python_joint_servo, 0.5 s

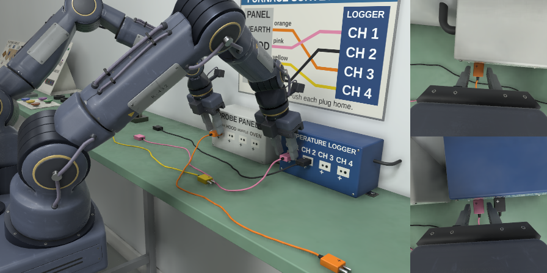R joints 17 42 26 82 -54 45 29, 633 -246 69, 40 -1 -92, 0 -100 1, 38. L joints -21 52 0 74 -39 46 43, 634 33 73, 39 1 -92, 0 -100 -1, 38. Torso joints 515. Base. Camera -158 -859 406, 62 73 -29, 76 -65 0
right.servo_j([0.305, 0.727, 0.451, 1.437, -0.939, 0.785, 0.515])
right.gripper.move(0.038)
left.servo_j([-0.375, 0.899, 0.003, 1.286, -0.673, 0.797, 0.744])
left.gripper.move(0.038)
torso.move(0.515)
base.move(0.000, 0.000, 0.000)

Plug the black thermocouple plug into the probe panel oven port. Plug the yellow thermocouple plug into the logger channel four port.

right.servo_j([0.211, 0.606, 0.416, 1.488, -0.944, 0.911, 0.819])
left.servo_j([-0.484, 0.803, -0.080, 1.296, -0.642, 0.956, 0.984])
left.gripper.move(0.042)
